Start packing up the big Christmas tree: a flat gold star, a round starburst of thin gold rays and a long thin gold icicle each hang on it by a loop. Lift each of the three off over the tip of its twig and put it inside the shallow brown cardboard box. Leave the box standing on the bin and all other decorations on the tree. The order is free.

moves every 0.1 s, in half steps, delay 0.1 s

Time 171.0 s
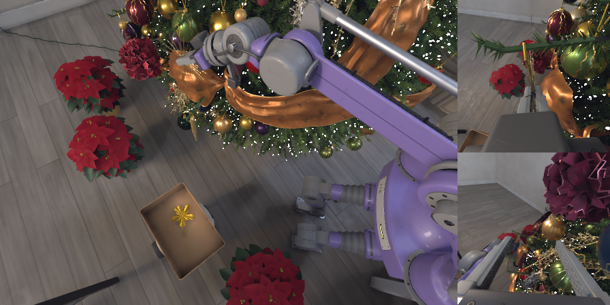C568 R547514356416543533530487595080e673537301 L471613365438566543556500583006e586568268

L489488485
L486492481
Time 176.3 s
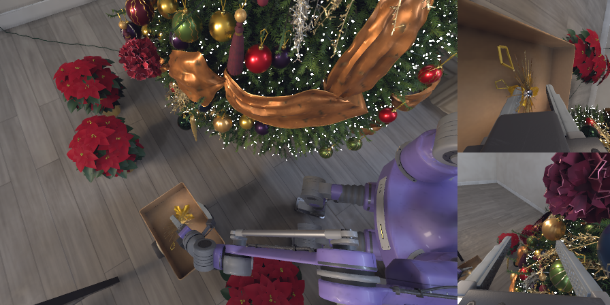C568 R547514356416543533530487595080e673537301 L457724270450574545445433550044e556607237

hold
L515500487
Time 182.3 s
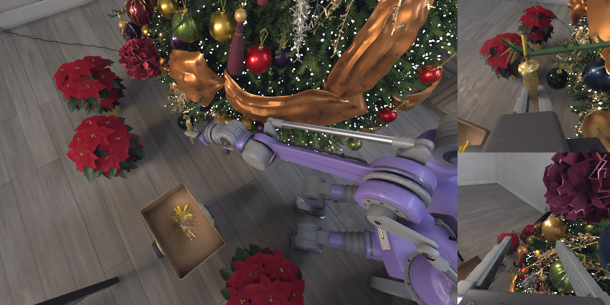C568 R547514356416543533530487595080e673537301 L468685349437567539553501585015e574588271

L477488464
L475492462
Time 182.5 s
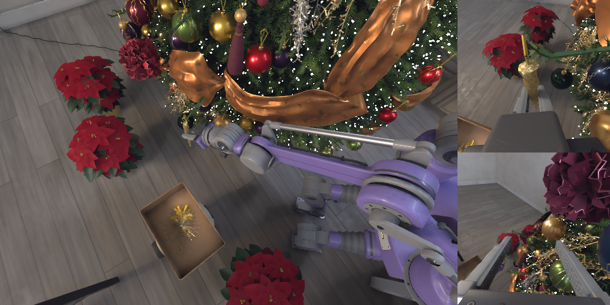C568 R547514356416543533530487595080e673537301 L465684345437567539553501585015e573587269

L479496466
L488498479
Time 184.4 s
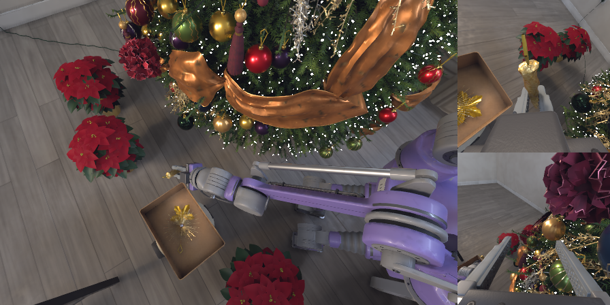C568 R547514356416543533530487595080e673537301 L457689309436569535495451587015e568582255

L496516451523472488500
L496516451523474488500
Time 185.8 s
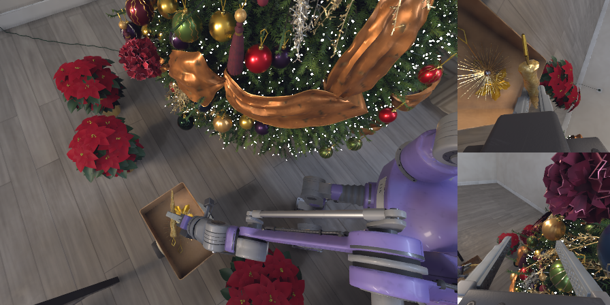C568 R547514356416543533530487595080e673537301 L455704273434569530433428516015e561589242

L497536464523472490500
L499540468523472490500
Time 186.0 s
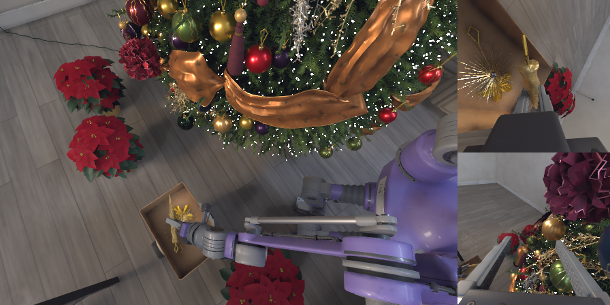C568 R547514356416543533530487595080e673537301 L455708268434569529428430503015e560592240

L498542474525474490500
L498544478525474490500
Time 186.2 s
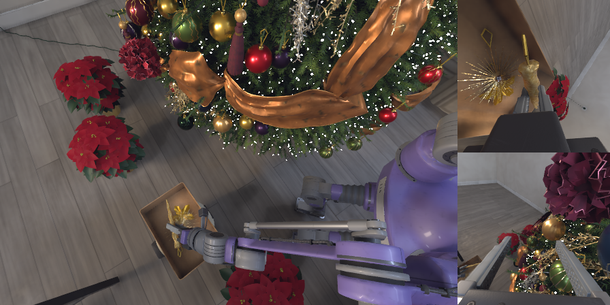C568 R547514356416543533530487595080e673537301 L454712265433569528426433488015e559595239

L499542484521474492500
L501538490517478493500
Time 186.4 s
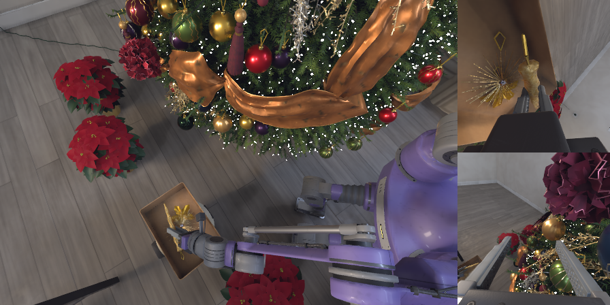C568 R547514356416543533530487595080e673537301 L454717262433569529426438474015e557599238

L500534496512486495500
L500532498506492497500
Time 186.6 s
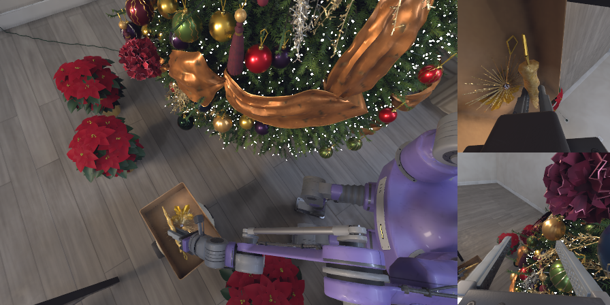C568 R547514356416543533530487595080e673537301 L454722261432568527427442464015e556603238

L500530500
L500526502500500500500
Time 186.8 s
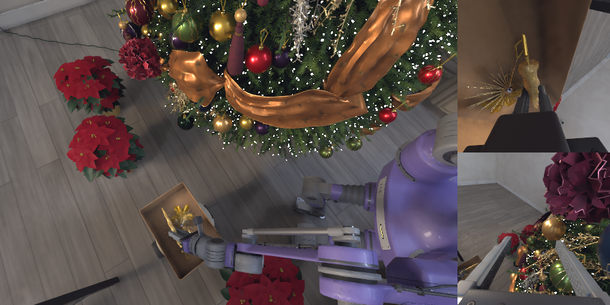C568 R547514356416543533530487595080e673537301 L454725261432568527428444460015e556606238

L500516500
hold
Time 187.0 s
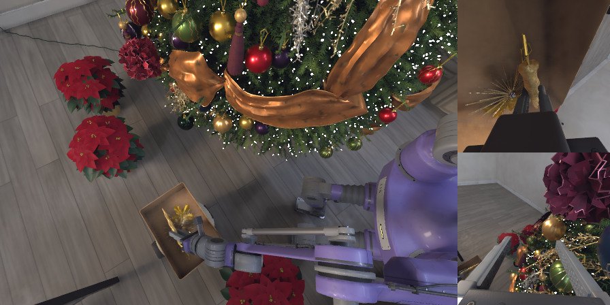C568 R547514356416543533530487595080e673537301 L454728261432568527428444459015e555609238

hold
hold
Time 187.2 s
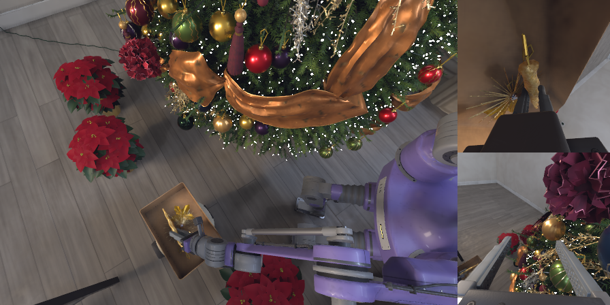C568 R547514356416543533530487595080e673537301 L454729261432568527428444459015e555610238

hold
L500500500500500500513
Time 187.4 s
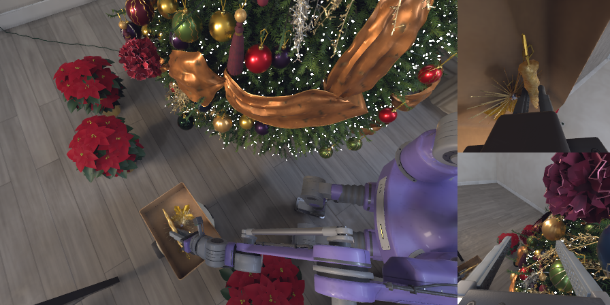C568 R547514356416543533530487595080e673537301 L454729261432568527428444459015e555610238

hold
hold
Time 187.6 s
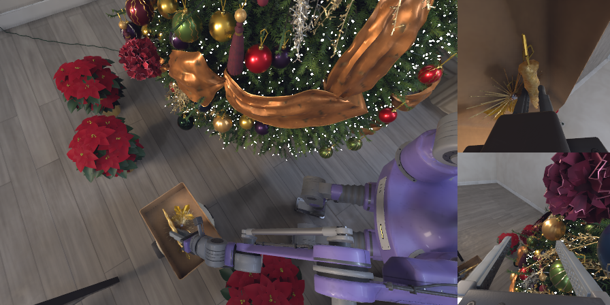C568 R547514356416543533530487595080e673537301 L454729261432568527428444459015e555610238

hold
hold
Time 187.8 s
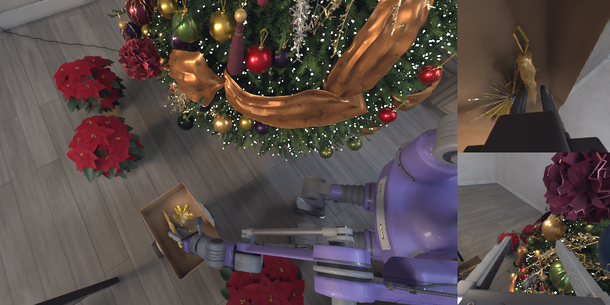C568 R547514356416543533530487595080e673537301 L454729261432568527428444459028e555610238

hold
hold
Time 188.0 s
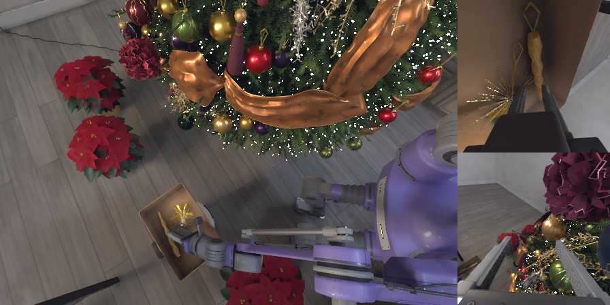C568 R547514356416543533530487595080e673537301 L454729261432568527428444459028e555610238

hold
hold
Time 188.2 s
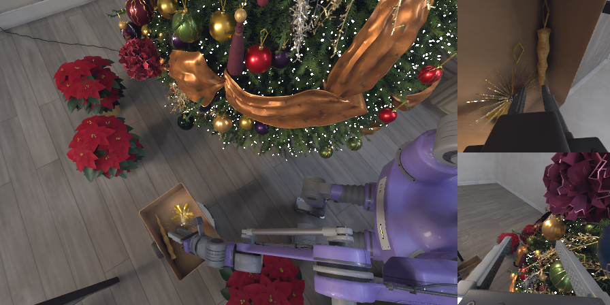C568 R547514356416543533530487595080e673537301 L454729261432568527428444459028e555610238

L508482497
L517462493
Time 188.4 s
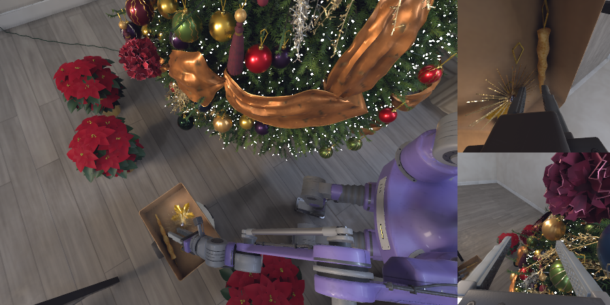C568 R547514356416543533530487595080e673537301 L454728261432568527428444459028e555610238

L519442494
L518426496
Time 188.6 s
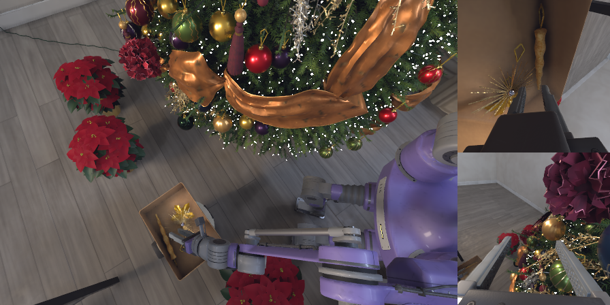C568 R547514356416543533530487595080e673537301 L457723260432568527428444459028e556605238

L525414494
L531410493500500500540
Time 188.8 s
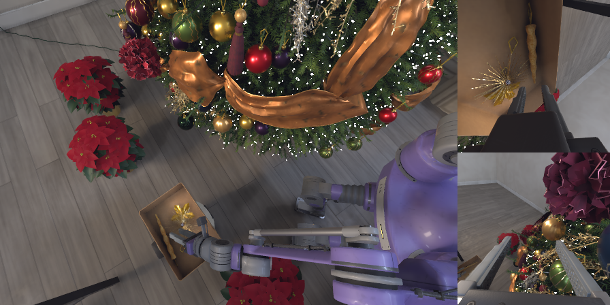C568 R547514356416543533530487595080e673537301 L459714259432568527428444459028e558597237

L539412493502500500540
L543420494502500500540
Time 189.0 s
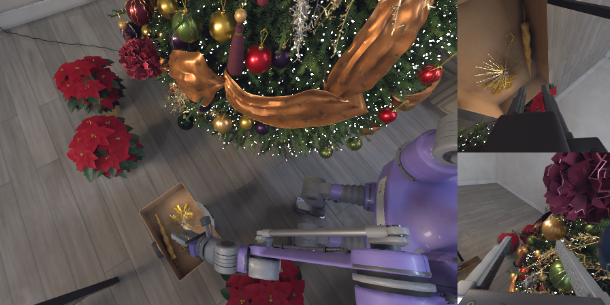C568 R547514356416543533530487595080e673537301 L463704258432569527427444459033e562587237

L537438495500500500540
L526460496
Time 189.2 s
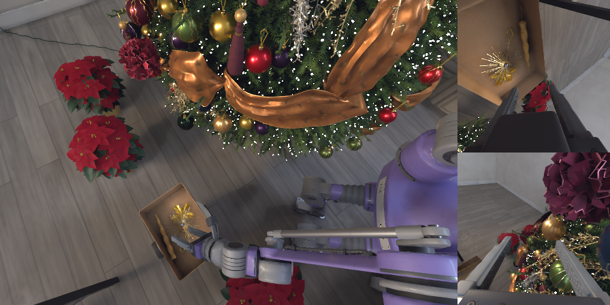C568 R547514356416543533530487595080e673537301 L468696258432568527427445459062e566578236

L514480497
hold
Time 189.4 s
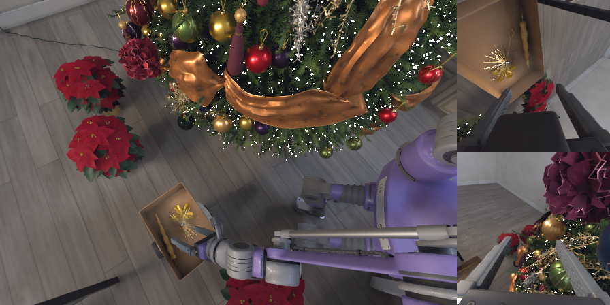C568 R547514356416543533530487595080e673537301 L470692257432569527427445459080e569573236

hold
hold
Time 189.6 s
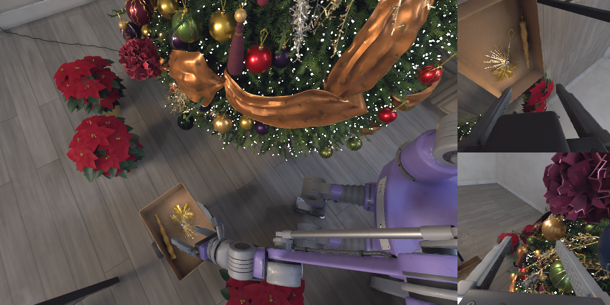C568 R547514356416543533530487595080e673537301 L470692257432568527427445459080e570572236

hold
hold
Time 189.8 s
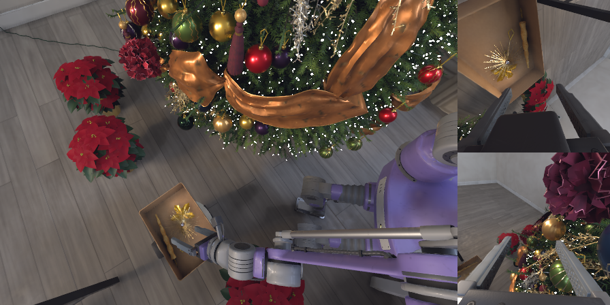C568 R547514356416543533530487595080e673537301 L470692257432568527427445459080e570572236

hold
hold
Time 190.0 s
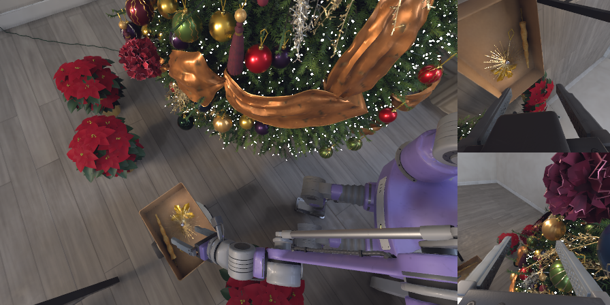C568 R547514356416543533530487595080e673537301 L470692257432568527427445459080e570572236

hold
hold
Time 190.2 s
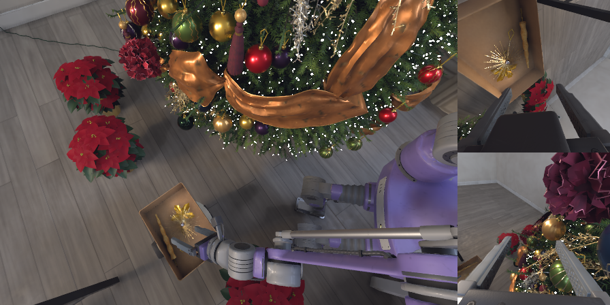C568 R547514356416543533530487595080e673537301 L470692257432568527427445459080e570572236

hold
hold
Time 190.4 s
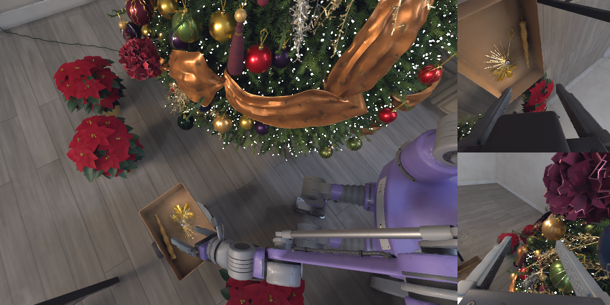C568 R547514356416543533530487595080e673537301 L470692257432568527427445459080e570572236

hold
hold
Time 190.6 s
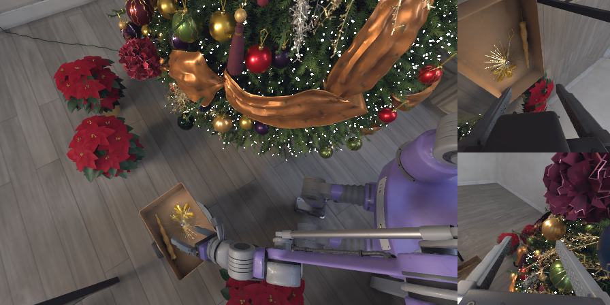C568 R547514356416543533530487595080e673537301 L470692257432568527427445459080e570572236

done
